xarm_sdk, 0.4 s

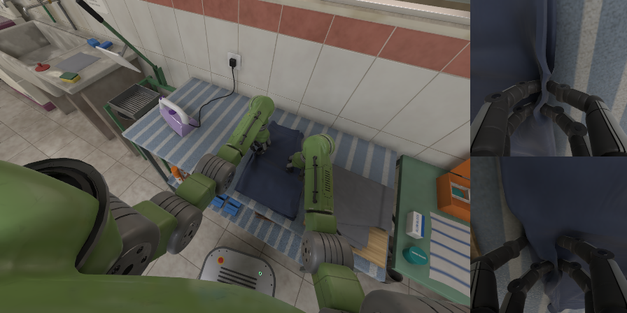R 565 -142 843, 24 2 -97, 7 100 4, 40, tips 18 -36 147, 18 20 146, -18 18 145, -18 2 144. L 613 56 860, 0 -4 -100, 25 97 -4, 1, tips 18 3 142, 18 -14 143, -18 -22 146, -18 -6 143. Base. Camera 102 19 1545, 53 15 -83, 27 -96 0
right.set_servo_cartesian([564.7, -141.8, 842.9, 177.8, 13.6, 175.5])
right.set_gripper_position(267)
right.move_thumb(18.5, -36.1, 146.8)
right.move_index(18.4, 19.5, 146.5)
right.move_middle(-18.4, 17.7, 145.0)
right.move_ring(-18.4, 1.6, 143.8)
left.set_servo_cartesian([613.3, 55.9, 860.2, -177.5, 0.4, 165.3])
left.set_gripper_position(5)
left.move_thumb(18.3, 2.7, 142.3)
left.move_index(18.4, -14.0, 143.3)
left.move_middle(-18.4, -22.4, 145.6)
left.move_ring(-18.4, -5.8, 142.5)
base.move(0.0, 0.0, 0.0)

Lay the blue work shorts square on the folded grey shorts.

right.set_servo_cartesian([564.4, -142.7, 843.8, 177.4, 19.1, 175.0])
right.set_gripper_position(268)
right.move_thumb(18.4, -36.5, 146.7)
right.move_index(18.4, 20.0, 146.9)
right.move_middle(-18.4, -22.0, 121.0)
right.move_ring(-18.4, 35.5, 115.7)
left.set_servo_cartesian([613.6, 56.1, 860.2, -177.5, 0.4, 165.4])
left.set_gripper_position(0)
left.move_thumb(18.3, -16.6, 129.8)
left.move_index(18.4, 18.1, 124.7)
left.move_middle(-18.4, 19.3, 123.0)
left.move_ring(-18.4, -37.8, 116.2)
base.move(0.0, -0.2, 0.0)
